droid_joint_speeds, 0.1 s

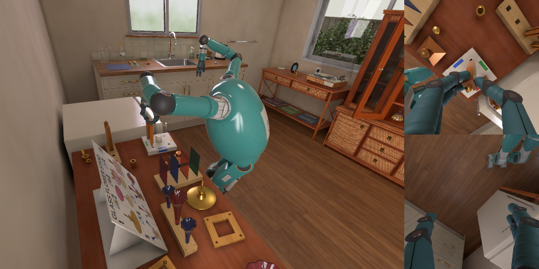R joints 101 119 -45 115 123 -111 -58, 324 -414 330, 0 0 -100, 0 100 0, 126, tips 0 -75 146, 12 74 147, -12 74 147. L joints 119 93 -79 122 -70 90 55, 409 275 203, -2 0 -100, 100 -2 -2, 11, tips 0 15 144, 12 -10 145, -12 -16 146. Torso joints 405. Base. Camera -101 1186 737, 20 -84 -51, -96 -27 8

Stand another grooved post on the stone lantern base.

[0.00, 0.00, 0.00, 0.00, 0.00, 0.00, 0.00, 0.00, 0.000, 0.000, 0.000, 0.000, 0.000, 0.000, 0.000, 0.000, 0.000, -0.03, -0.03, -0.02, -0.08, 0.05, 0.02, 0.26, 1.00, 0.000, 0.000, 0.000, 0.000, 0.000, 0.000, 0.000, 0.000, 0.000, 0.000, 0.000, 0.000, 0.00]
